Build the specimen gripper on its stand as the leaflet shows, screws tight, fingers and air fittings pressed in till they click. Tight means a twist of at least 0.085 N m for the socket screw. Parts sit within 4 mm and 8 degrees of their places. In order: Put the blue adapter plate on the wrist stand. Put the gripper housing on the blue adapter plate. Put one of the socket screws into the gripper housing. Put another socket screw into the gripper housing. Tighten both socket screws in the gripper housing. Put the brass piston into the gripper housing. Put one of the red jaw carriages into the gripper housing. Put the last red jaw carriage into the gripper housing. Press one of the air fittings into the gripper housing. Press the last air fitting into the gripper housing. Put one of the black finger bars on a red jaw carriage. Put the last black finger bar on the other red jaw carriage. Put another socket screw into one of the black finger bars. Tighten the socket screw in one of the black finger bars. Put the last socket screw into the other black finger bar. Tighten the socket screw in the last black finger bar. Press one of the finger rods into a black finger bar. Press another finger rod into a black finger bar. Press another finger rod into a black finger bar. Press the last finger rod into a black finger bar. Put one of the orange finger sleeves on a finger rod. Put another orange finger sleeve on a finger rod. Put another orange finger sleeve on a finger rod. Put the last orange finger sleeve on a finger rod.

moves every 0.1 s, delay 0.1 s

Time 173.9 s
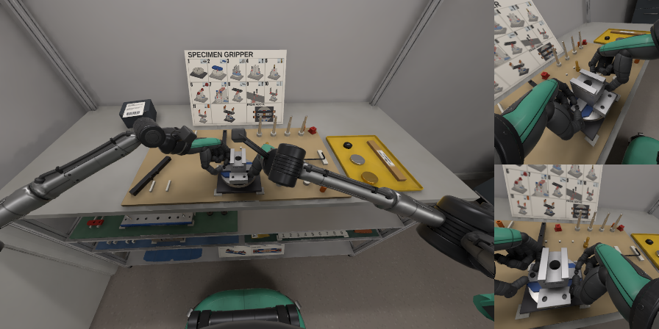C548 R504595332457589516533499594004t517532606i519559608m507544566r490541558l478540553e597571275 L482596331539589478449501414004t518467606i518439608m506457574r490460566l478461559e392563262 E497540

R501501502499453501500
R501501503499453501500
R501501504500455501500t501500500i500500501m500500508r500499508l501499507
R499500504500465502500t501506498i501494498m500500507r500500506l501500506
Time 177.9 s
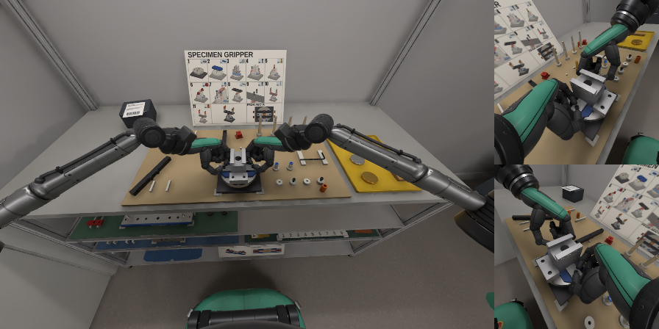C548 R504595332463589473440499580001t518536605i519560606m506543573r490540565l479539559e605561274 L482596331539589478449501414004t518467606i518439608m506457574r490460566l478461559e391563262 E497540

R500500499500520499500t500504499i500497499r500501498e505504492
R501501498500535499500t500505498i500497499m500500499
R500501497500543500500t500505498i500497499m500501499r500500499l501500499
R500501497501546500500t501506498i501496499r500500499
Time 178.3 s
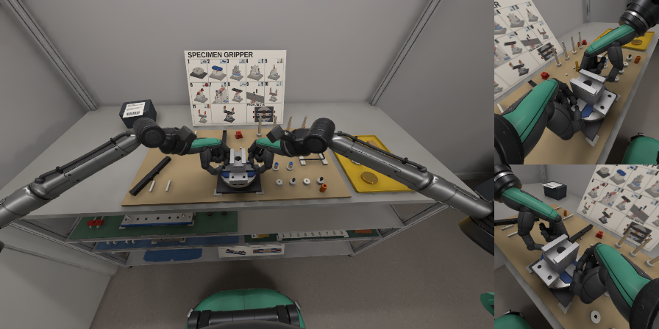C548 R505595332457589484464500593000t518537605i519558606m506543571r490541563l478540557e606563272 L482596331539589478449501414004t518467606i518439608m506457574r490460566l478461559e391563262 E497540

R499500498501547499500i501495498m500500499
R499500499500544499500t501507498i501494498
R498500500500529500500t502508497i501494497m500500499r500500499l500500499
Rt502507497i501495498
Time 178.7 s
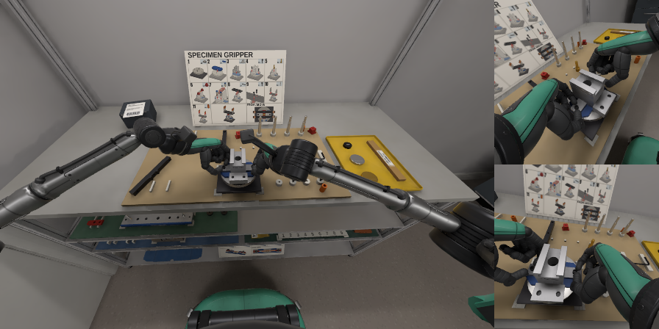C548 R505595332456589514529500596000t517538605i519557606m506544569r490541562l479540556e597572273 L482596331539589478449501414004t518467606i518439608m506457574r490460566l478461559e391563262 E497540

R498501500t501502499i500498499l501500500
R498501500500501499500t501499500i500501500m500500501r500500501l500500501
Rt501498500i500502500
R498501499500500500500i500502500
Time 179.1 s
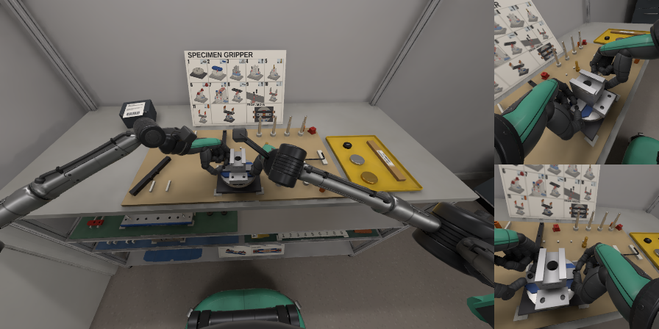C548 R505595332458589519539499592000t516538605i519557606m506544569r490541561l479540556e594574274 L482596331539589478449501414004t518467606i518439608m506457574r490460566l478461559e391563262 E497540

hold
hold
R500499501500480500500 L500500498500481501500e496504491
R500499502499461500500t499499500 L499500497499462501500
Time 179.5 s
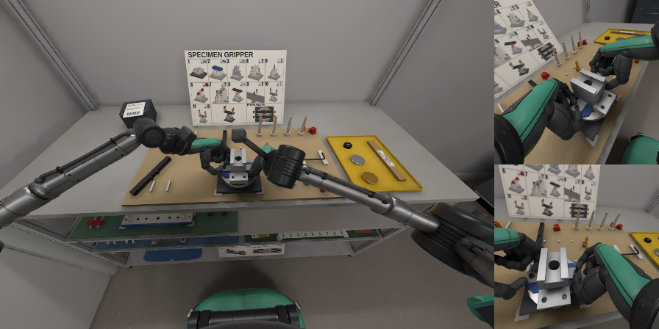C548 R505595332458589519539499592000t517536605i519559606m506544570r490541562l478540556e594575274 L482596331539589478449501414004t518467606i518439608m506457574r490460566l478461559e391563262 E497540

R502499502499453501500 L500500496500454500500e503516490
R501499502500452501500t499498501 L501500497500453500500
R501499503500454501500 L501499499501454500500
R500499504500457502500i500498500 L501499499501457500500
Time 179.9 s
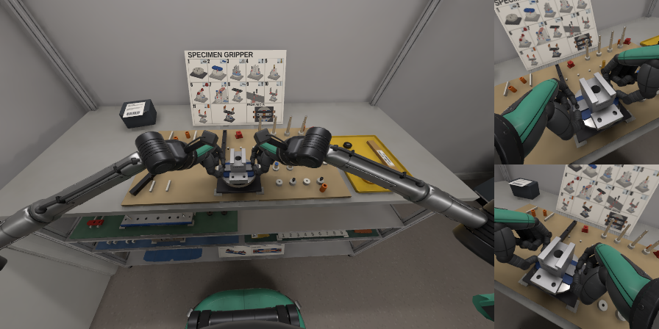C548 R504595331456589490477500597001t517536605i519560606m506544570r490541562l478540556e606565271 L482596331544590503508499400004t518467606i518439608m506457574r490460566l478461559e393569258 E497540

R500498503500472502500i500498499 L501499499501471500500
R500498501501489502500
Ri500501500m500500501
Rt501499500i500501501m500500502r500500502l500500501
